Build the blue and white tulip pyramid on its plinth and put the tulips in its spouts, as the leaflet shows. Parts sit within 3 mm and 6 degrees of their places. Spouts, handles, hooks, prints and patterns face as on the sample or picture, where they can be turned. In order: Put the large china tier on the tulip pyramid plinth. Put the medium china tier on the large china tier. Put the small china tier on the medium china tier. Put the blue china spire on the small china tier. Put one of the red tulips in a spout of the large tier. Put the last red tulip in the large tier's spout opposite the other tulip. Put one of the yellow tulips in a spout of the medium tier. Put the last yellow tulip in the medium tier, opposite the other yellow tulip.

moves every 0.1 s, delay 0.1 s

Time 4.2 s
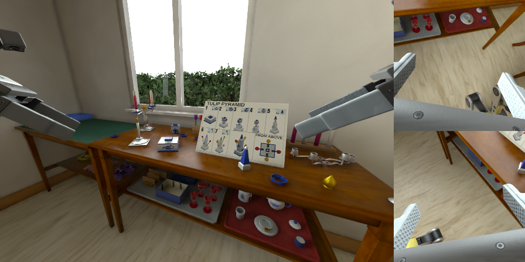C517 R547517299446562557571497570110e616538243 L441523311562568540560493420110e380529237 E524517

hold
R500499500 L500499500
R500495500e500495500 L500495500e500495500
R500490500e500489500 L500490500e500489500
R500485500e500484500 L500485500e500484500
R500481500e500481500 L500480500e500481500
R500476500e499477501 L500476500e500478502
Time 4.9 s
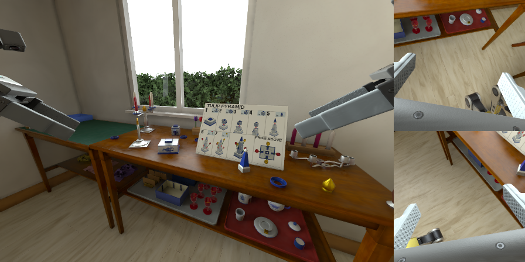C517 R546517299446562557571497570110e616538243 L441523311562568540560493420110e380529237 E524517

R500473500e499475501 L500474500e500476502
R500475500e499476500 L500475500e500476501
R500478500e500478500 L500478500e500478500
R500478500e500478500 L500478500e500478500
R500477500e500477500 L500477500e500478500
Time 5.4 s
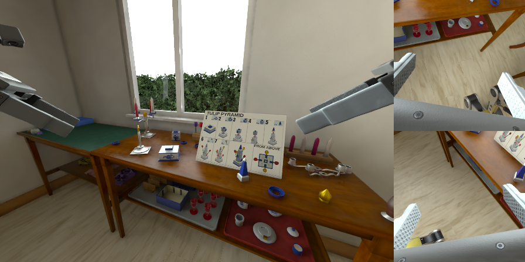C517 R547515299446562557571497570110e615537244 L441522311562568540560493420110e380528238 E524517

R500479500e500479500 L500479500e500479500
R500479500e500480500 L500480500e500479500
R500478500e500479500 L500479500e500478500
R500478500e500478500 L500477500e500478500
R500480500e500479500 L500479500e500479500
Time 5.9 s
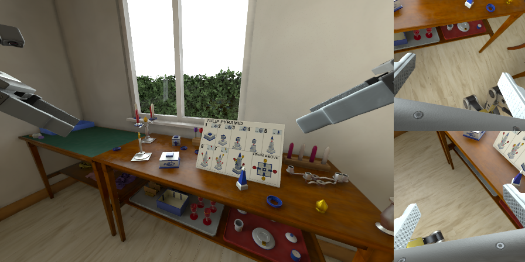C517 R547515299446562557571497570110e615537244 L441522311562568540560493420110e380528238 E524517

R500480500e500479500 L500480500e500479500
R500479500e500478500 L500479500e500478499
R500477500e500477500 L500477500e500477500
R500477500e500477500 L500477500e500477500
R500478500e500477500 L500478500e500478500
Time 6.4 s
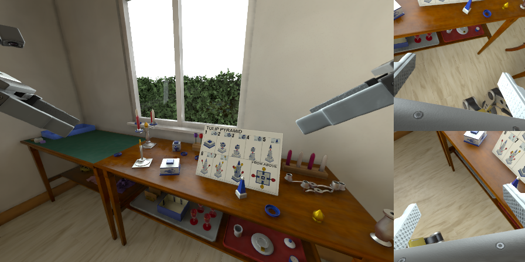C517 R547515299446562557571497570110e615537244 L441522311562568540560493420110e380528238 E524517

R500478500e500478500 L500478500e500478500
R500478500e500478500 L500478500e500478500
R500478500e500478500 L500478500e500478500
R500481500e501480499 L500481500e500479499
R500485500e502483498 L500485500e500482497
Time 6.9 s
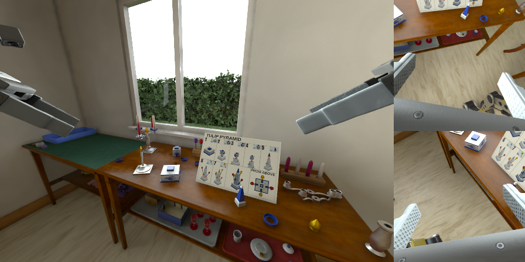C517 R547515299446562557571497570110e615537244 L441522311562568540560493420110e380528238 E524517

R500491500e501489499 L500491500e500488497
R500496500 L500496500
hold
hold
hold
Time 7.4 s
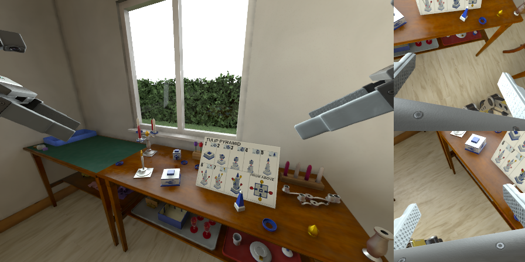C517 R547517299446562557571497570110e616538243 L441524311562568540560493420110e380529237 E524517

hold
hold
Re505491490
Re509481480
Re510477475
Re508478476
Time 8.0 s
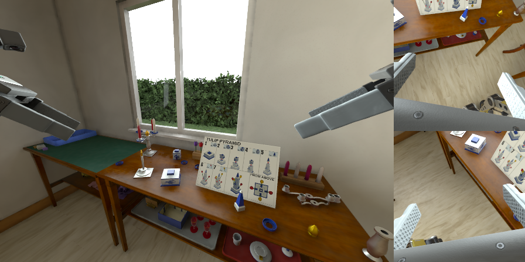C517 R546517299446562557571497570110e618534239 L441523311562568540560493420110e380528237 E524517

R500500500e506478476
Re504478477
Re502479479
Re500480481
Re498480482
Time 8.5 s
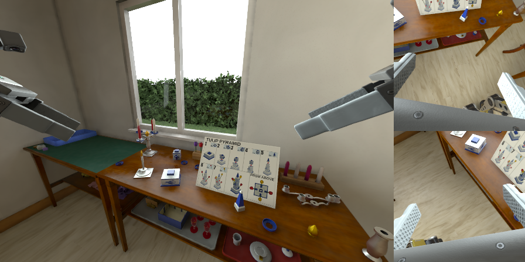C517 R546517299446562557571497570110e620523227 L441524311562568540560493420110e380529237 E524517

Re497480481
Re496480482
Re495480483
Re494481484
Re494485487
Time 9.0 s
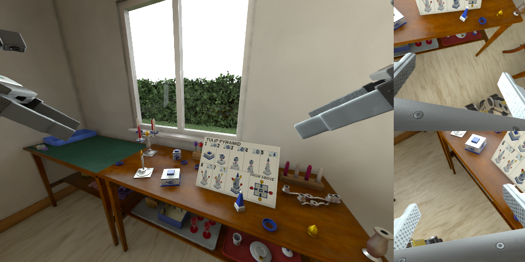C517 R546517299446562557571497570110e619512217 L441524311562568540560492420110e380529237 E524517

hold
hold
hold
B502500501
R500500500 B511500504
B526500508
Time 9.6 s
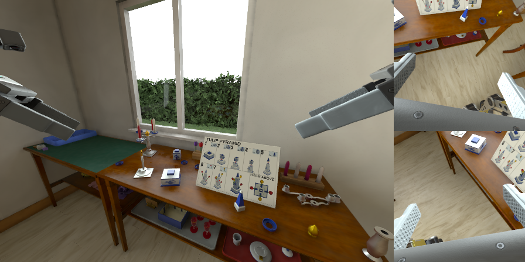C517 R546517299446562557571497570110e617508214 L441523311562568540560493420110e380528238 E524517

B541500513
B552501517
B556501519
B553501518
B544501515
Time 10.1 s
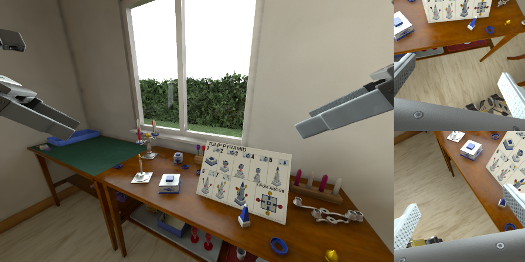C517 R547517299446562557571497570110e617508214 L441523311562568540560493420110e380528237 E524517

B531501510
B515500505
L499499497 B504500504
B503500510
B508500519
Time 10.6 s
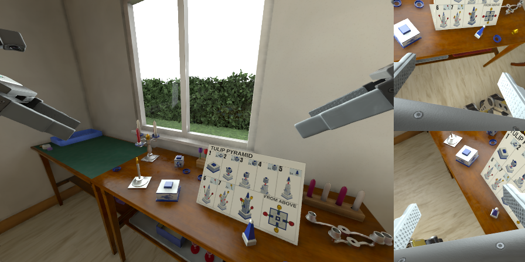C517 R546517299446562557571497571110e617508214 L441523311562568540560492420110e380528237 E524517

B514500529
L500501502 B519500538
B523501546
B527501553
R499500502 B530502560
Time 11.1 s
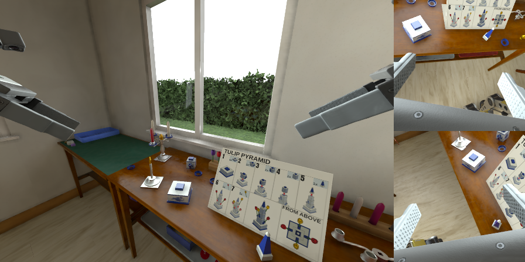C517 R547517299446562557571497570110e617508214 L441523311562568540560493420110e380529237 E524517

L500500501 B533502566
B536502571
L499500500 B538502575
B539503579
B540503581
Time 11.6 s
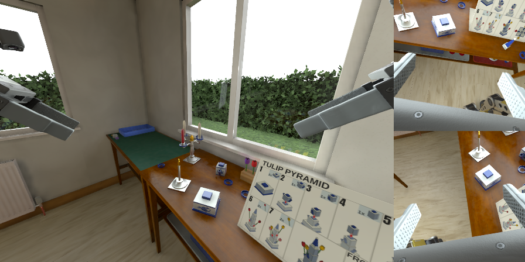C517 R546517300446562557571497570110e617508215 L440523311562568540560493420110e380529237 E524517

B541503583
B541503583
B541504583
R499500500 B540504581
B539503578
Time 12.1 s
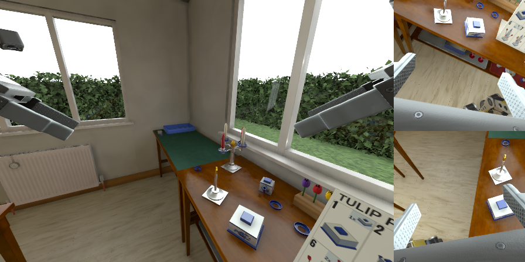C517 R546517300446562557571497570110e617508215 L440523311562568540560493420110e380529237 E524517

B537502575
B534502570
B532502565
B529502559
B526501552
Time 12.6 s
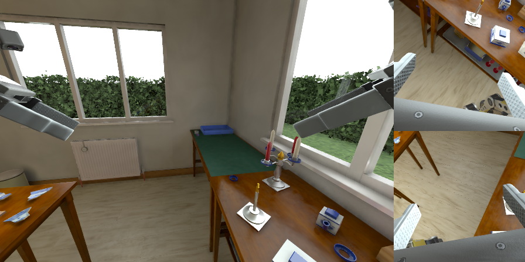C517 R546517300446562557571497570110e617508215 L440523311562568540560493420110e380529237 E524517

R501500499 B522501544
B517501536
B513500527
L500500499 B509500518
B505500509
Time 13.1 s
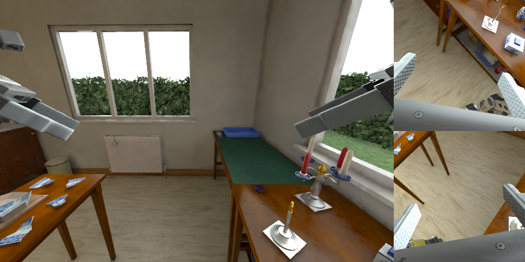C517 R546517299446562557571497570110e617508214 L440523311562568540560492420110e380529237 E524517

R501499499 L502500500
hold
hold
hold
hold
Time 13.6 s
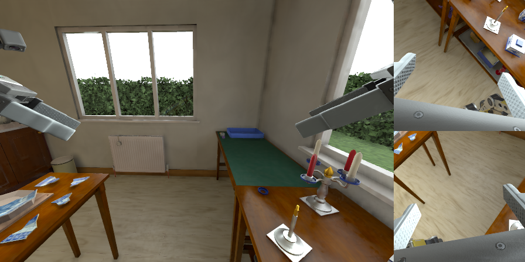C517 R547517299446562557571497570110e617508214 L441523311562568540560493420110e380528237 E524517

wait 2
E491505
E468518
E435536
E401554
E375568
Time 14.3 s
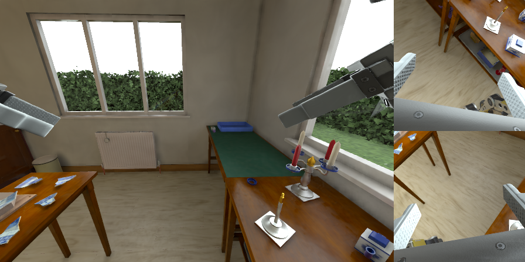C521 R538515304440562551563497578110e617506227 L432522304557568546568493427110e379527224 E518520

E362576
E363575
E378567
E406551
E443531
